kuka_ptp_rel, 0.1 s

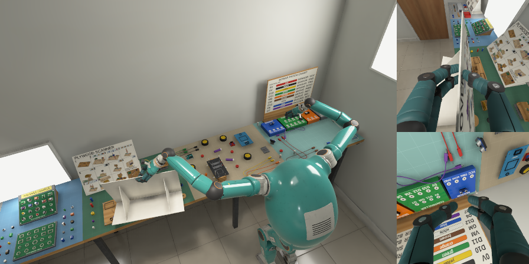R joints 84 94 -38 106 93 -72 -42, 575 -331 1039, 53 20 -83, 9 95 29, 18, tips 0 -18 145, 12 17 146, -12 17 147. L joints 81 134 -54 72 -103 73 -40, 288 850 1216, 16 77 -62, 98 -19 2, 0, tips 0 6 144, 12 -10 145, -12 -5 146. Torso joints 398. Base. Camera -693 754 2305, 73 -20 -66, -33 -94 -8

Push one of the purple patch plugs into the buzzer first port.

R: PTP_REL {A1 1.91, A2 -3.43, A3 -4.27, A4 -0.54, A5 -3.98, A6 -3.96, A7 4.70}
